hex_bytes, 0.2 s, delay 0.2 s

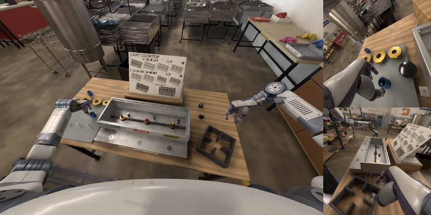R 389 511 317, -23 87 -44, -89 0 46, 17, tips 15 24 124, 15 70 125, 6 43 74, -10 40 66, -21 39 59. L -527 641 465, 0 100 1, 34 1 -94, 29, tips 15 -16 124, 14 -77 126, 7 -44 73, -10 -40 65, -22 -40 58. Base. Head 0 52. Camera 1523, 0 79 62, 100 0 0

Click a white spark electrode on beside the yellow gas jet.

800800800800800800D27800800800800800800800800800800800800800800800800800800800800800B1A7FF8148068067E78067F98018238008008007FB80D809800800800800800
